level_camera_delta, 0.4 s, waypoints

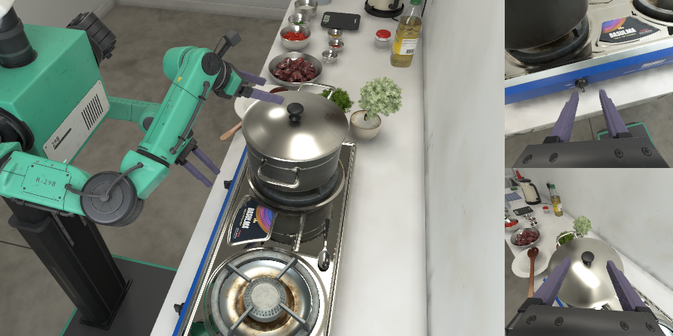R 19 588 789, 72 58 39, 48 0 -88, 70. L -146 904 811, 64 72 -26, -41 3 -91, 40. Camera 988, -2 73 68, 100 3 0

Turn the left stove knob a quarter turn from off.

R500500501500500500500 L499508505489483477500
